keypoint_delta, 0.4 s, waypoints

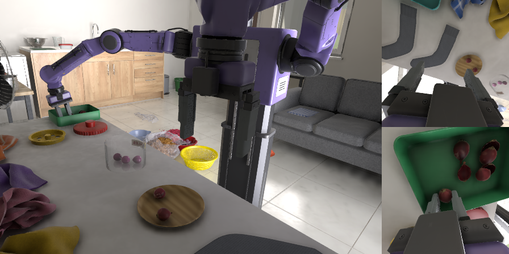R -581 421 1194, 14 98 13, 72 -19 67, 30. L 44 160 386, 0 100 0, -81 0 59, 94. Base. Camera 1234, 2 35 94, 100 -5 0

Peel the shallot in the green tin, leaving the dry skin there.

R504471525503500503497502497 L500500500 B500500500
